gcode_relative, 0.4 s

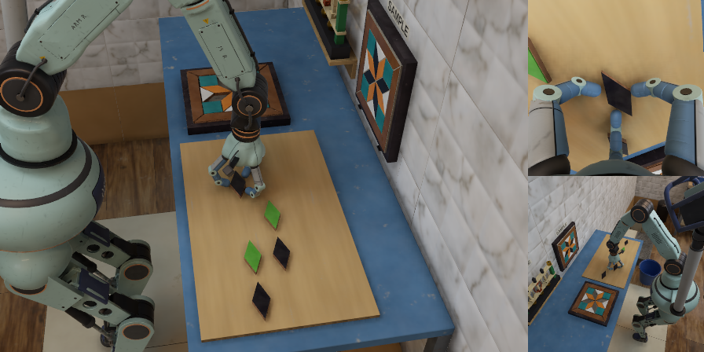R 372 -77 12, -10 0 -99, -50 87 5, 46, tips 0 -31 133, 27 15 132, -27 15 133. Base. Camera 249 -1085 1003, 13 71 -69, 99 -17 1

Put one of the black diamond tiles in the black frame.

G91 G1 X0.0 Y0.0 Z0.0 A0.0 B0.0 C0.0 S20.2
M100 (thumb) 0.0 10.8 0.0
M100 (index) -10.3 -6.3 0.1
M100 (middle) 10.5 -5.9 0.1
